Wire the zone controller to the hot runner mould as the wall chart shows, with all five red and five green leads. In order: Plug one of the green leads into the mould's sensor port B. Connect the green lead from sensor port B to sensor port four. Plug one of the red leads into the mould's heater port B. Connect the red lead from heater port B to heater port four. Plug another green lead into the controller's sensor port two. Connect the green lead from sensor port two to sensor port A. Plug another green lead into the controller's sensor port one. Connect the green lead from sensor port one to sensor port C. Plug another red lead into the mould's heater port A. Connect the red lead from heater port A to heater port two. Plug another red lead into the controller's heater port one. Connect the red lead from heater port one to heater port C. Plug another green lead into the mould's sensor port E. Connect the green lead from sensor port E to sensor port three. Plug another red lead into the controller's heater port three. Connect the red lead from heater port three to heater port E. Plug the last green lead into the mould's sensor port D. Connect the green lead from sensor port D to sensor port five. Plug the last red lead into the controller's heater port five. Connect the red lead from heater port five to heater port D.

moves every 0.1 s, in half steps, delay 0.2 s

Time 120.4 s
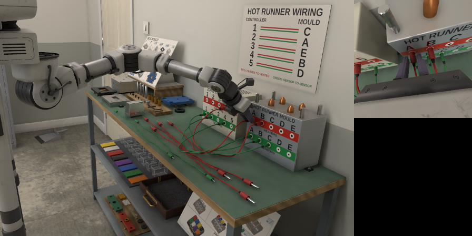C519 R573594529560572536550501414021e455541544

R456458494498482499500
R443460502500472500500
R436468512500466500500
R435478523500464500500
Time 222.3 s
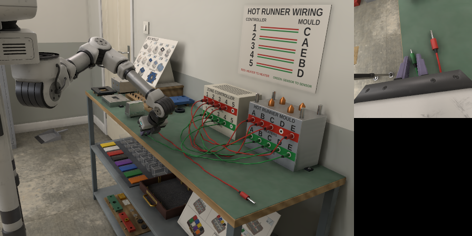C519 R468624560463571560585500553019e421537562

R500502500500500500481
hold
hold
hold
hold
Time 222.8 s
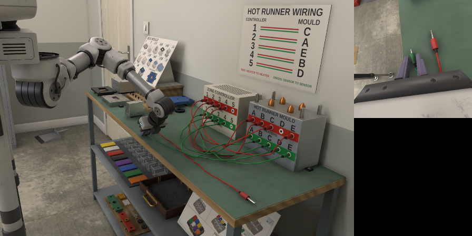C519 R468624559463571560585500553011e421537562

hold
R502492501
R503478499500502500500
R504458498500506500500
R506440492500510500500
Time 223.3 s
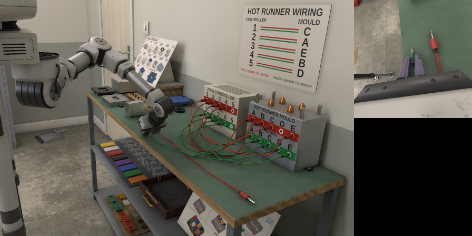C519 R469622560463571560585500552011e421536562

R514422487499518502500
R520412485499524502500
R530412482500532500500
R538418480500536500500e483454483
